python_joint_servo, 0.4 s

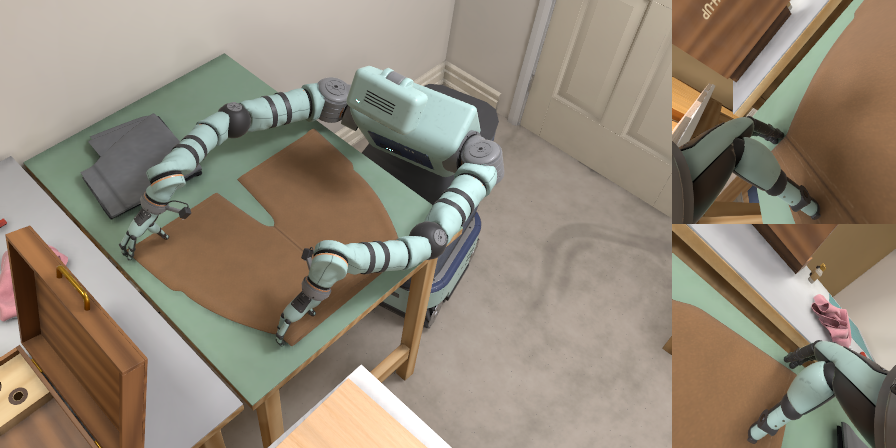R joints 124 61 -78 43 -128 84 -169, 824 -372 19, -3 1 -100, 92 -40 -3, 81, tips 13 -10 103, 18 89 104, 3 90 105. L joints 116 27 -33 45 75 -97 46, 817 61 12, -2 1 -100, -97 26 2, 81, tips 13 10 103, 18 -89 104, 4 -90 105. Torso joints 9. Base. Camera 1471 549 1392, -54 -32 -78, -52 85 1
right.servo_j([2.158, 1.059, -1.360, 0.753, -2.239, 1.464, -2.943])
right.gripper.move(0.081)
right.move_thumb(0.013, -0.010, 0.103)
right.move_index(0.018, 0.089, 0.104)
right.move_middle(0.003, 0.090, 0.105)
left.servo_j([2.019, 0.479, -0.579, 0.777, 1.302, -1.685, 0.798])
left.gripper.move(0.081)
left.move_thumb(0.013, 0.010, 0.103)
left.move_index(0.018, -0.089, 0.104)
left.move_middle(0.004, -0.090, 0.105)
torso.move(0.009)
base.move(0.000, 0.000, 0.000)

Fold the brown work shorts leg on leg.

right.servo_j([2.148, 1.071, -1.356, 0.781, -2.245, 1.448, -2.916])
left.servo_j([2.022, 0.475, -0.579, 0.762, 1.304, -1.686, 0.793])
left.move_middle(0.003, -0.090, 0.105)
